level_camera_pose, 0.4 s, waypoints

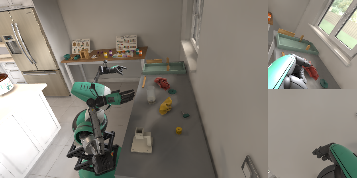R -115 519 800, 58 20 79, 81 -21 -54, 96, tips 15 -12 123, 21 106 124, 4 106 125, -13 107 122, -28 104 102. L -167 623 1315, 89 38 -25, -28 3 -96, 71, tips 15 12 123, 15 -105 124, 6 -43 76, -10 -40 69, -22 -38 62. Base. Camera 992, -6 54 84, 99 12 0
R471630450558520579581479446096t500500500i500500500m500500500r500500500l500500500 L458656579589538475472503404071t500500500i500500500m500500500r500500500l500500500 B500500500

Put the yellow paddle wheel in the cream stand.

L474662577586540468464504407045t500481501i500520501m500500499r500499497l500499498
